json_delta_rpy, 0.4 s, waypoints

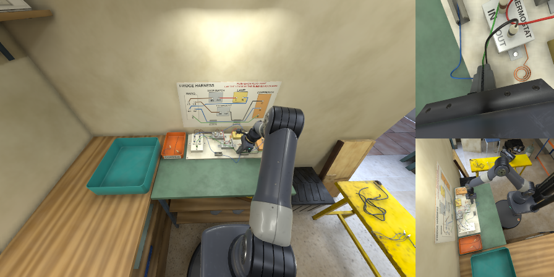R 599 -47 29, 2 39 -92, 100 -6 0, 2. Base. Head 0 45. Camera 22 153 728, 71 0 -71, 0 -100 0

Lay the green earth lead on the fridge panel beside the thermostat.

{"arm": {"position": {"x": 3.9, "y": 1.2, "z": -1.6}, "rotation": {"roll": -0.7, "pitch": 0.0, "yaw": 0.2}, "grip": 0.03}, "base": {"forward": 0.1, "left": 0.1, "turn_left": 0.0}, "head": {"pan": -0.2, "tilt": 0.0}}
